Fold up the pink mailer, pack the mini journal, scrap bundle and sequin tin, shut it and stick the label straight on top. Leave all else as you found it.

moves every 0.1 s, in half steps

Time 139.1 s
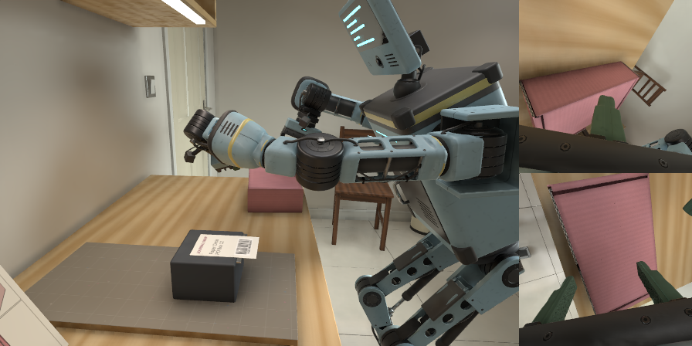C517 R524567495464593500407464500086e548519573 L484569483534566566492432573000e533544410

B469502520
B455503528
B447504533
B445503535
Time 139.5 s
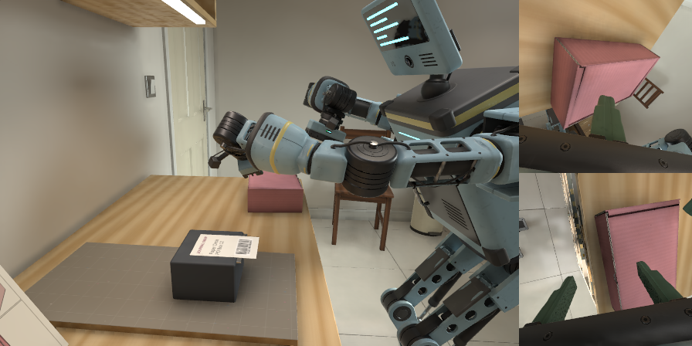C517 R543567483464593497407464492086e557519564 L504569467528567569485432572000e555544400

B448503533
B457503527
B471502518
B488500508
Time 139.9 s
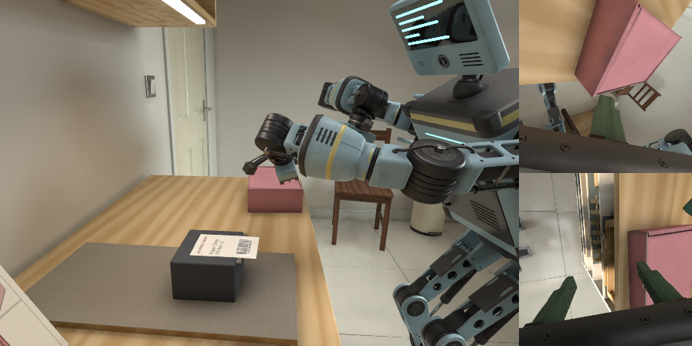C517 R560566475464593494408464485086e569519555 L523568456522567571480432570000e580544392

hold
hold
hold
hold
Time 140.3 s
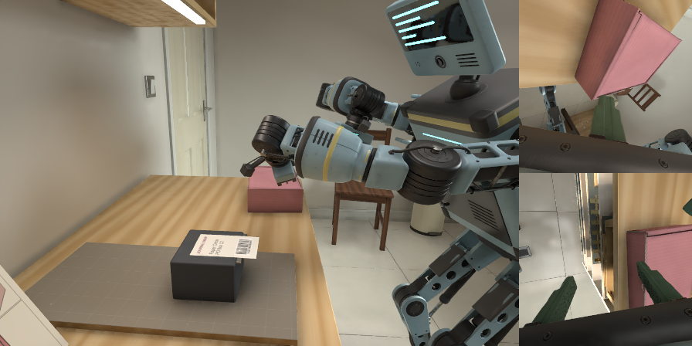C517 R558567475465593494408464486086e569519555 L520569456523566571480432570000e580544392

hold
hold
hold
hold
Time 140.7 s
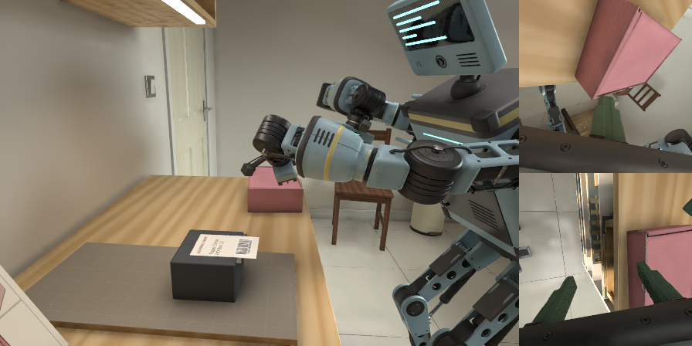C517 R558567475465593494408464486086e569519555 L521569456523567571480432570000e580544392

hold
R476498526496514496494 L498502482492508510513
R451494549492528492488 L497506466484514522507
R439492561490534490500 L497506460479516528500
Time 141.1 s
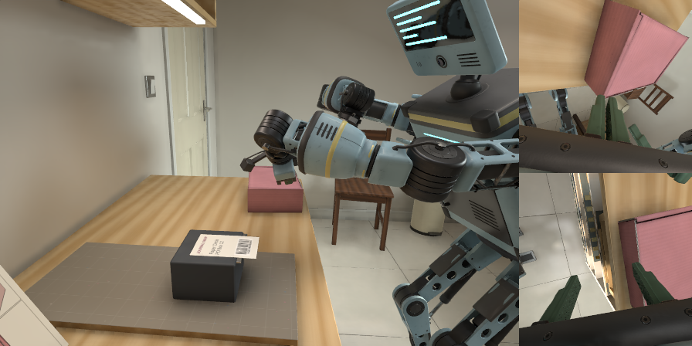C517 R552566482468594495405468499074e571520560 L521570452520574564492436576004e580542391

R441492559490534490494 L497506458479518528508
R443494559490534490500 L495506456482518526500
R441494559488534490493 L495506458482516526503
R441492557488536490500e517502534 L495506460480516526500
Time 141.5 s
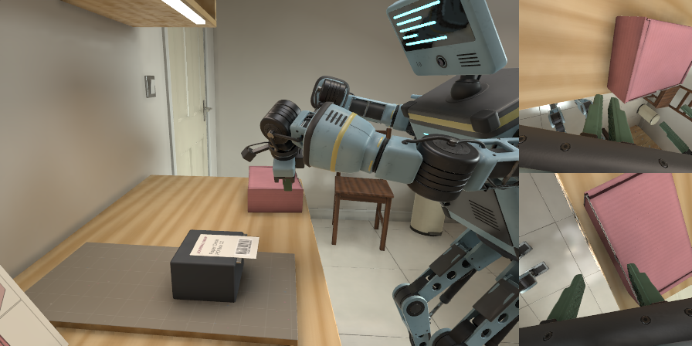C517 R539565495474596494406476526061e574524570 L520571443512586550514448585006e582540385

R441492557490534490494 L495504458480518526503
R441492557492534492500 L495504458482518526500
R441492559490534490494 L493504458482516526504e513484466
R441492559490534490500 L493504458480516526500
